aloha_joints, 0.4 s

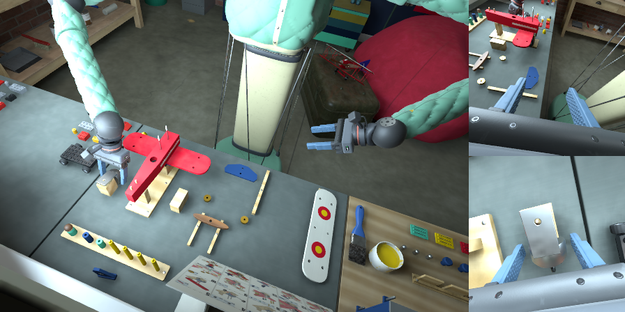R joints 52 57 -85 104 45 -57 -120, 717 -334 36, 33 1 -95, -1 -100 -2, 75. L joints 50 86 -87 131 -45 35 -92, 441 277 251, 0 -87 -50, -100 0 0, 68. Torso joints 840. Base. Camera 1080 187 854, -60 -15 -78, -35 93 9
[0.878, 1.507, -1.516, 2.285, -0.785, 0.610, -1.605, 0.61, 0.902, 0.994, -1.482, 1.813, 0.784, -1.002, -2.103, 0.68, 0.840, 0.000, 0.000, 0.000]

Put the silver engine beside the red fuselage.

[0.877, 1.507, -1.516, 2.284, -0.784, 0.610, -1.606, 0.61, 0.898, 0.991, -1.484, 1.808, 0.779, -0.998, -2.101, 0.68, 0.840, 0.000, 0.000, 0.000]
